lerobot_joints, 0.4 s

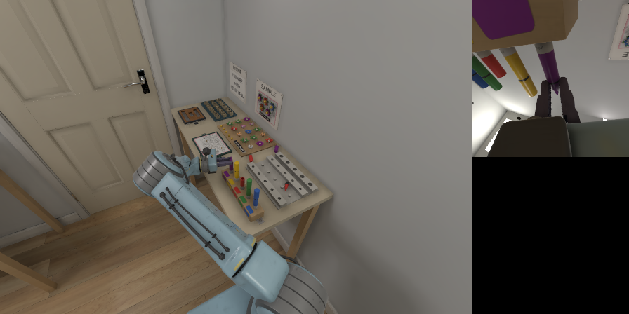R joints -28 70 -36 83 -78 103 -76, 582 -106 84, -34 -94 4, 94 -34 1, 12. Torso joints 491. Camera 15 147 663, 67 -34 -66, -45 -89 0
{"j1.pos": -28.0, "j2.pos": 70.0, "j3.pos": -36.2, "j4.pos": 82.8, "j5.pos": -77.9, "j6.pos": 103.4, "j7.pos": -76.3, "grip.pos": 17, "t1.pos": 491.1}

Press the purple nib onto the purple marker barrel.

{"j1.pos": -28.2, "j2.pos": 68.8, "j3.pos": -36.4, "j4.pos": 83.2, "j5.pos": -78.0, "j6.pos": 103.2, "j7.pos": -77.0, "grip.pos": 4, "t1.pos": 491.2}
